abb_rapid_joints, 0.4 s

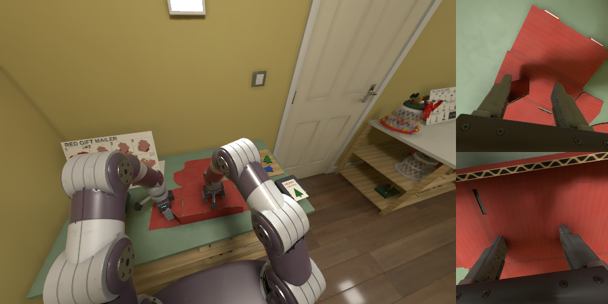R joints -20 33 21 98 -8 20 26, 464 -53 17, 16 0 -99, -3 100 0, 79. L joints -3 30 14 106 2 32 -73, 430 168 48, -3 -2 -100, 96 26 -4, 60. Torso joints 577. Base. Camera 21 -18 721, 73 -18 -66, -23 -97 0
T_ROB_R: MoveAbsJ [-20.0,32.7,21.4,97.6,-8.3,20.0,25.9], vmax, fine, tool0;
T_ROB_R: g_MoveTo 79.4;
T_ROB_L: MoveAbsJ [-2.8,29.6,14.5,106.0,1.8,31.9,-73.4], vmax, fine, tool0;
T_ROB_L: g_MoveTo 60.4;
Set_torso [576.9];
Set_base [0.0,0.0,0.0];

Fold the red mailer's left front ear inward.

T_ROB_R: MoveAbsJ [-20.4,34.1,22.0,96.8,-10.6,19.7,27.7], vmax, fine, tool0;
T_ROB_R: g_MoveTo 80.0;
T_ROB_L: MoveAbsJ [-7.5,33.1,13.6,101.5,3.9,33.2,-53.4], vmax, fine, tool0;
T_ROB_L: g_MoveTo 60.0;
Set_torso [576.0];
Set_base [0.1,-0.1,0.0];
